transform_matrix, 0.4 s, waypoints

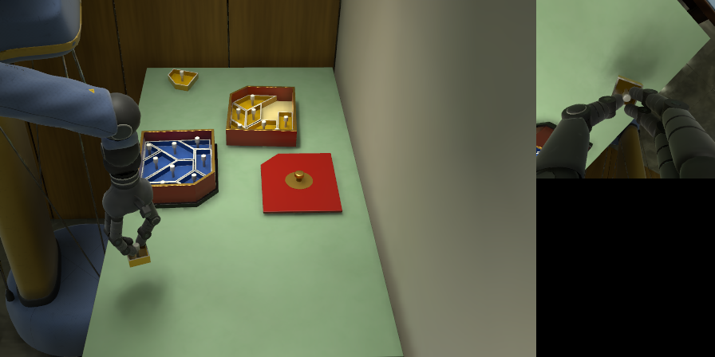R 248 -685 935, 0 0 -100, -92 -40 0, 3, tips 0 -14 177, 15 15 179, -15 9 177. Base. Camera 291 -1763 1955, 19 76 -62, 97 -23 2
matrix: 0.403 -0.915 -0.002 0.248 -0.915 -0.403 -0.004 -0.685 0.002 0.003 -1.000 0.935; gripper: 0.003; thumb: 0.000 -0.014 0.177; index: 0.015 0.015 0.179; middle: -0.015 0.009 0.177
base: 0.000 0.000 0.000

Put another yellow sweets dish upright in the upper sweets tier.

matrix: 0.602 -0.798 -0.002 0.337 -0.798 -0.602 -0.009 -0.567 0.006 0.007 -1.000 0.935; gripper: 0.000; thumb: 0.000 -0.010 0.176; index: 0.015 0.009 0.177
